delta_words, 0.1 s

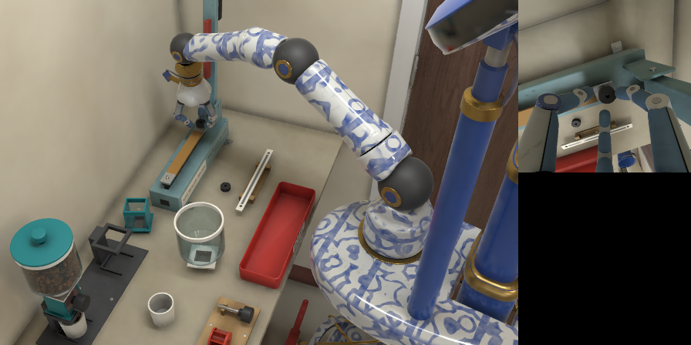R -171 1120 1323, 5 99 12, 92 -9 39, 36, tips 0 -26 147, 22 13 146, -22 13 147. Base. Camera 2022, -1 71 71, 100 1 0

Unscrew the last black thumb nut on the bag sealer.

R right 2 down 7 away 4 tipaway 1 cw 18 tipleft 2 open 1t500500500i500500500m501500500 B500500500
